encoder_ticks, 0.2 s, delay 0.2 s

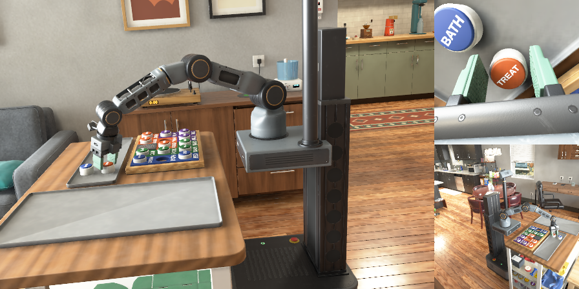R joints -20 59 57 -18 56 -113, 673 174 839, 24 -19 -95, -61 -80 1, 53. Torso joints 440. Base. Camera 337 1562 1291, -4 -96 -29, -100 6 -7
1818,2721,2695,1839,2683,759,53,440,0,0,2048

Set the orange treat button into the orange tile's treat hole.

1818,2718,2694,1839,2686,759,35,440,0,0,2048
